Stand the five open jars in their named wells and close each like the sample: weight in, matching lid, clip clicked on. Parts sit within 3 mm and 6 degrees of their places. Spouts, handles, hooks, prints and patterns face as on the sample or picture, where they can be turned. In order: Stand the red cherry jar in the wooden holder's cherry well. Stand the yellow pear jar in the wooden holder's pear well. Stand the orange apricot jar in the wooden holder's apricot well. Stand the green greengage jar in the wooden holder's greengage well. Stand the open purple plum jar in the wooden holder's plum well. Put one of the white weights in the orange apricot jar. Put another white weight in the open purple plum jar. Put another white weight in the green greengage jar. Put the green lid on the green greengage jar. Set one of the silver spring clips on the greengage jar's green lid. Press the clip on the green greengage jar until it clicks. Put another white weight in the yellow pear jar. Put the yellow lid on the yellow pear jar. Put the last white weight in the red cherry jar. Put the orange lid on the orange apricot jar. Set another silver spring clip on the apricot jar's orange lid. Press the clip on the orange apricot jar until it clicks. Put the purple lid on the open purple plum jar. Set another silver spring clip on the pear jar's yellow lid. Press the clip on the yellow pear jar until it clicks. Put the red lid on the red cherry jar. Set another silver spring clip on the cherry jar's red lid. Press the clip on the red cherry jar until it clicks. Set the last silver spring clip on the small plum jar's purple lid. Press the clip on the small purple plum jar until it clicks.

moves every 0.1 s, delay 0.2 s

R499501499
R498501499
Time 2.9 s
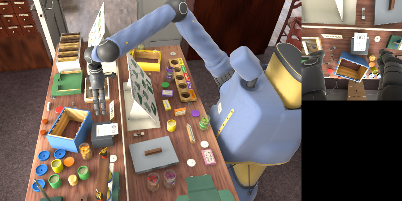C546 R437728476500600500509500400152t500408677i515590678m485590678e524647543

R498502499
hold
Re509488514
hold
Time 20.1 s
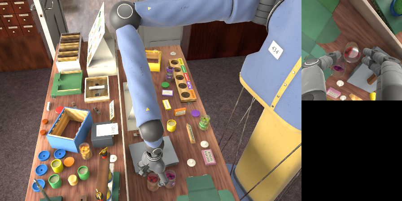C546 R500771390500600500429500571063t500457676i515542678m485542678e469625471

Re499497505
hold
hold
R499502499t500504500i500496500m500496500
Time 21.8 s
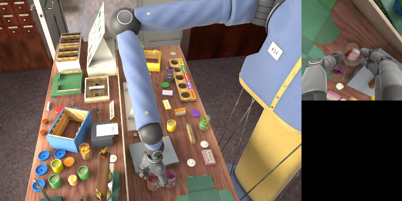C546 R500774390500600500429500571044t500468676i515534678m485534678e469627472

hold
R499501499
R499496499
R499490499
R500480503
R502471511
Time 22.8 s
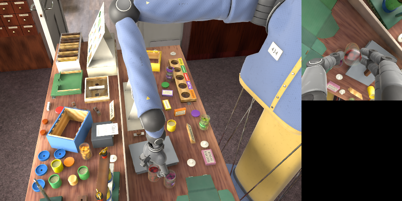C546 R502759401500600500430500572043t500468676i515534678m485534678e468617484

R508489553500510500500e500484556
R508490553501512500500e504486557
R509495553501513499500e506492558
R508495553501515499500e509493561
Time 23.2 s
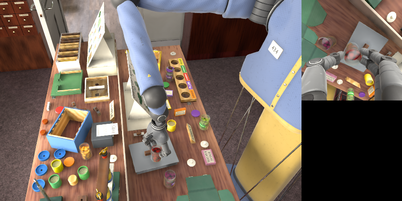C546 R506754423499600500440500580043t500468676i515534678m485534678e469613505

R508499554501516500500e512494562
R510503555501516500500e516498565
R508500554500516500500e519496568
R509500554501516499500e524499570
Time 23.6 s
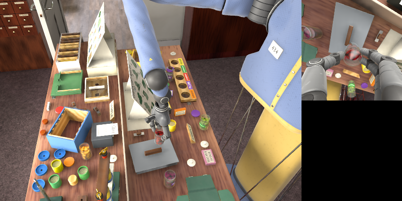C546 R510753447499600500460500592043t500468676i515534678m485534678e473612530

R508499553501515500500e529496571
R510504555501515500500e534502573
R509501555501516500500e541501577
R509501555501516499500e547502578
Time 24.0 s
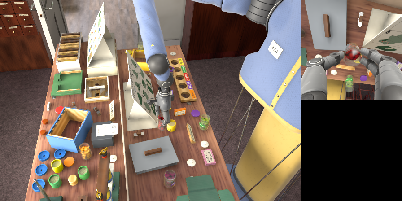C546 R515753470499600500482500598043t500468676i515534678m485534678e484613556

R508500552501515500500e554500576
R508501550501515500500e559505575
R509500548501514500500e565505573
R509502545501513500500e569509570
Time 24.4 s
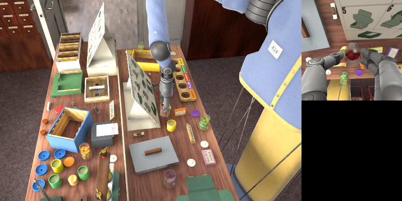C546 R519753493500600500505500600043t500468676i515534678m485534678e502614583

R509501543501513500500e574510566
R510501541501512500500
R510501539501512500500
R511500539501512500500
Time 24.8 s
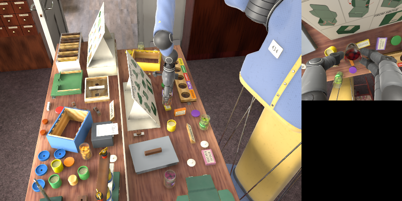C546 R524753512500600500524500597043t500468676i515534678m485534678e525617604

R512501540501512500500e596519552
R513501540501512500500e596513546
R515500541501513500500e598506540
R516500546501514500500e606502537
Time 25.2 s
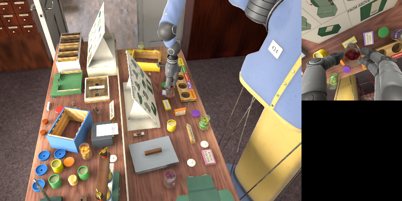C546 R529753528500600500539500592043t500468676i515534678m485534678e551622619

R519499547500513500500
R521500546500513500500
R523500547501512500500e612497518
R524501548501510500500e612495511
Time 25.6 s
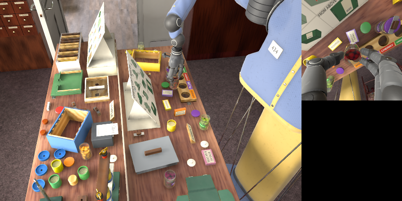C546 R538753548500600500557500582043t500468676i515534678m485534678e584622629

R525502547501508500500e609493505
R527502546501505500500e606491499
R523506538501503500500e591495495
R518511528
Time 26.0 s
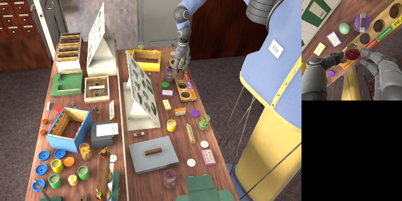C546 R549753569500600500566500575043t500468676i515534678m485534678e615620631

R511513517
R504510508
R501507502500500499500
hold
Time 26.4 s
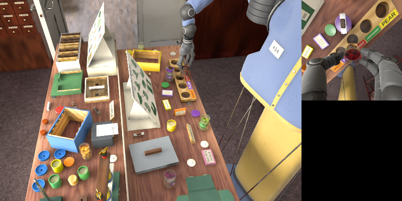C546 R555758578500600501567500574043t500468676i515534678m485534678e626620630

hold
hold
hold
hold
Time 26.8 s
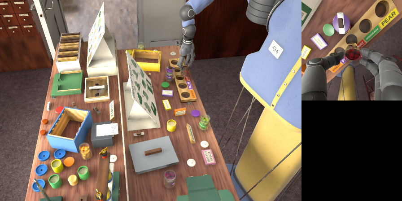C546 R555758578500600500567500574043t500468676i515534678m485534678e626620630

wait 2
R498500498
hold
R498500498
hold
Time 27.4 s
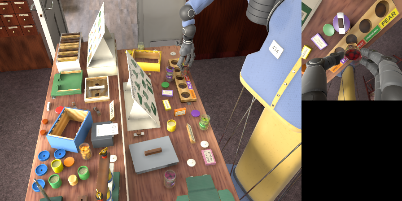C546 R555758578500600500567500574043t500468676i515534678m485534678e626620630

R499500498
hold
R497501499
R493502502
R489505506e527501497
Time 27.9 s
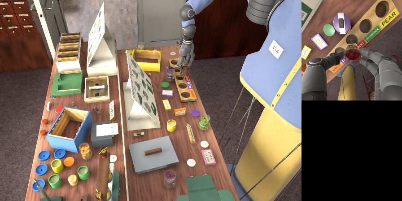C546 R555758578500600500567500574043t500468676i515534678m485534678e626620630

R485509509e524505497
R487517507
R492525503
R497525500e520507498
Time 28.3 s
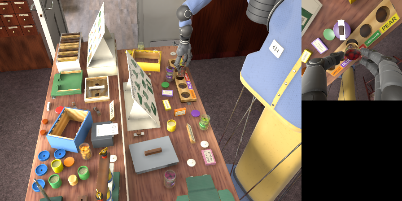C546 R550762582500600500567500574043t500468676i515534678m485534678e622622630

R499521498
R500514498
R500509498
R499505498
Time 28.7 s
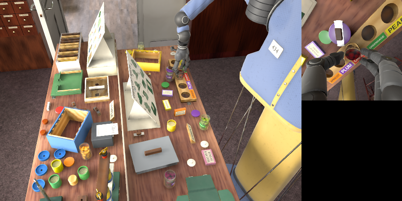C546 R549771582500600500567499574043t500468676i515534678m485534678e618625630

hold
hold
hold
Rt500519495i500483496m500483496
Rt500507499i500494499m500494499
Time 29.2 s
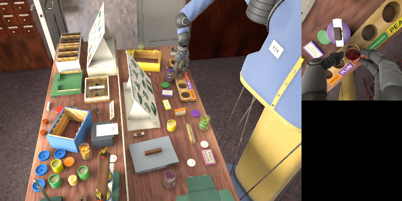C546 R549772582500600500567499574045t500467676i515534678m485534678e617625630

Rt500499500i500501500m500501500
Rt500498500i500502500m500502500
Rt500497500i500503500m500503500
Rt500497500i500504500m500504500
hold
Rt500497500i500501500m500502500
Rt500497500
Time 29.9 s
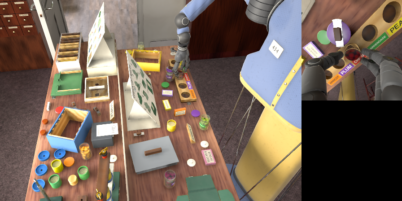C546 R549772582500600500567500574055t500462676i515539678m485539678e617625630

Rt500497500i500501500
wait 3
R499496498
R499489499e537495498
R498479500e541491498
R496472502e542488498
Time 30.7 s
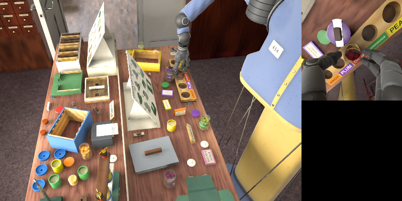C546 R549771582500600500567500574057t500460676i515540678m485539678e619625630

R488470512500501500500e538486497
R478473523500503500500t500496500i500503500m500504500e531490496
R469482534500508499500e522495498
R464491540500513499500e515498499
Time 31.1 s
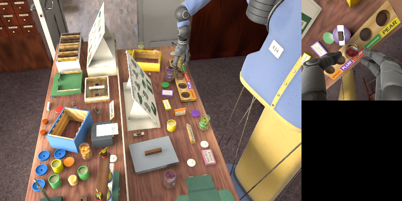C546 R546759586499600500568500574058t500459676i515540678m485539678e623621630

R463497541500517500500e511500499
R466501539501519500500e509505499
R466501539501520500500e506507499
R466501539501520500500e504504500
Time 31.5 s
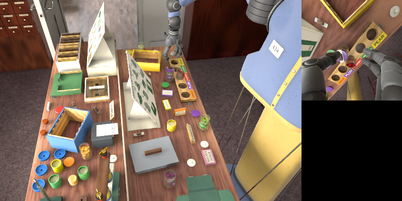C546 R532755603500600499581500559064t500456676i515542678m485543678e617622631

R467502538501520501500e502503500
R467503539501520501500e499506500
R466501539501520500500e494505500
R466502538501520500500e492506499
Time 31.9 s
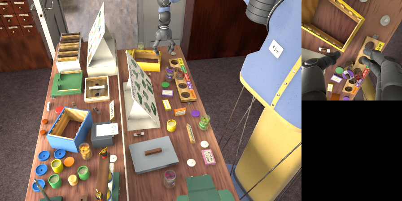C546 R518756620500600499595500532064t500456676i515542678m485543678e609624631

R466502537501519500500e490506499
R466502538502519501500e486503499
R466504539502520500500e484507498
R465502540501519501500
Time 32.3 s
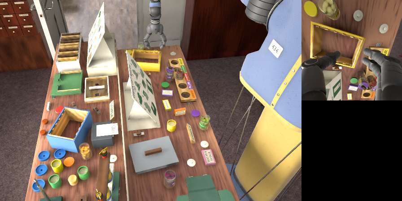C546 R505756637501600499600500504064t500456676i515542678m485543678e596626630

R465503539501515501500
R465504539501512500500
R471508532501507500500e472500494
R478512524e481499494
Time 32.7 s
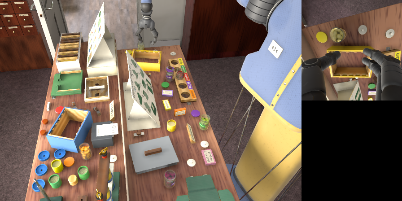C546 R490757655500600499598500479064t500456676i515542678m485543678e578625627

R488512514e491496497
R494509506e498496500
R498505501
R499502499
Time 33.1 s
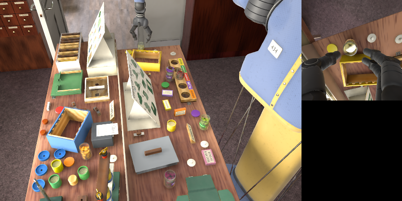C546 R483761665500600499597500475064t500456676i515542678m485543678e566623624

hold
hold
hold
R498504499
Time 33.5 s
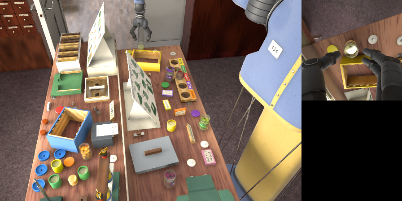C546 R483762665500600500597500475064t500456676i515542678m485543678e566623624

R497509499501501500500
R496516500e496495499
R497521500e492495498
R498522500e493496497
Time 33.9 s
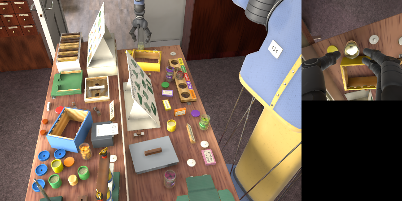C546 R482765665500600500597500474064t500456676i515542678m485543678e563623623

R499518499e499498499
R500511499e503499502
R501507498e507498503
R500503498
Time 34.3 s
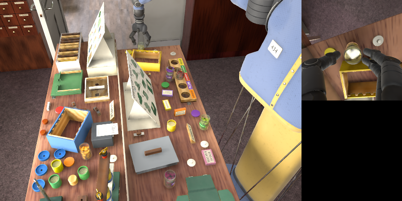C546 R481773666500600500597500474064t500456676i515542678m485543678e556622621

hold
hold
Rt500505500i500495500m500495500
hold
hold
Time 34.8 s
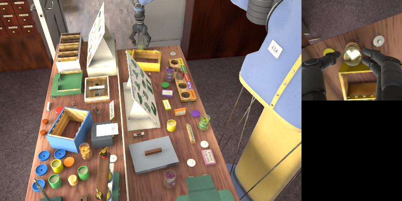C546 R481774665500600500597500474064t500456676i515542678m485543678e556622621

Rt500504500i500495500m500496500
Rt500504500i500495500m500496500
Rt500504500m500496500
Rt500504500i500496500m500496500
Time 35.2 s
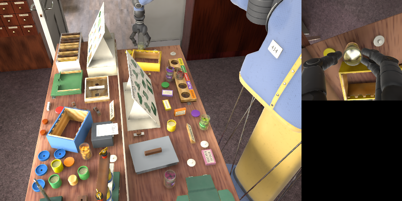C546 R481774665500600500597500474053t500462676i515536678m485537678e556622621

Rt500499500i500501500m500496500
Rm500496500
Rt500505499i500496499m500498499
Rt500517496i500488498m500491498
Rt500526492i500481495m500484495
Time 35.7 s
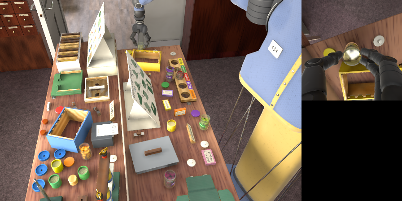C546 R481774665500600500597500474049t500462676i515535678m485532678e556622621

Rt500527491i500479494m500480494
Rt500527491i500477494m500479494
Rt500526491
hold
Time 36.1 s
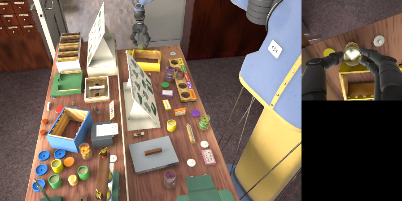C546 R482774665500600500597500474044t500466676i515533678m485532677e556622621

Ri500478494
hold
hold
R500500499
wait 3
R500495499
R500489499
R502479497
R504470494
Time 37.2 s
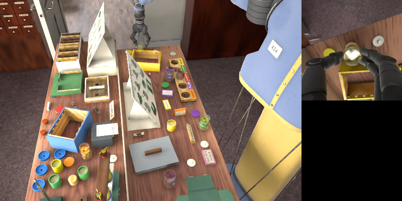C546 R482772666500600500597500474044t500466676i515533678m485532677e558621622

R512463490i500477493m500482495
R520461483
R528465477e562490516
R533471473499501499500e563493514
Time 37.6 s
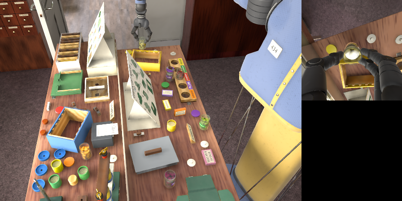C546 R487757662499600501597501474043t500466676i515534678m485530677e573617626

R537483470e561494512
R539492468499501499500e560494509
R541498466e558492506
R542500466499501499500e558494504
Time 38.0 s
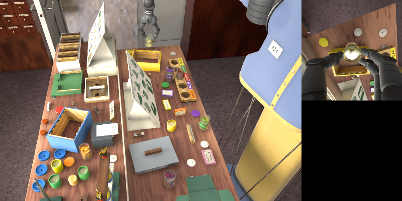C546 R502749650499600501596501473043t500466676i515534678m485530677e594615630

R542501467e556495502
R543503467499501499500e558496501
R542505467499501500500e555494498
R541509466499501500500e552496497
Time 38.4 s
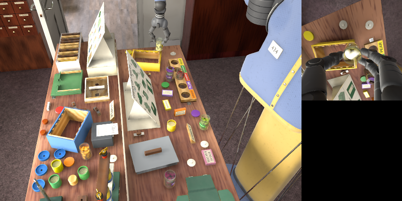C546 R520749637500600501596501472043t500466676i515534678m485530677e611613631

R539511469499501499500e550499496
R536511471e546496496
R527516478e537500496
R518516484
